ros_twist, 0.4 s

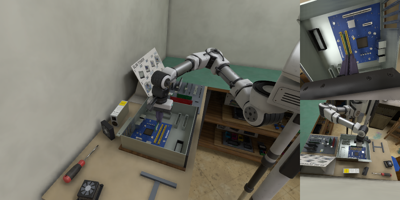R 600 198 98, 0 -1 -100, 93 38 0, 2. Base. Camera 228 666 623, 56 -61 -56, -73 -68 0

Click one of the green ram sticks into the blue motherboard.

twist: {linear: {x: 0.000, y: 0.004, z: -0.104}, angular: {x: -0.01, y: 0.00, z: 0.00}}
gripper: {position: 0.000}
cmd_vel: {linear: {x: 0.000, y: 0.000}, angular: {z: 0.000}}
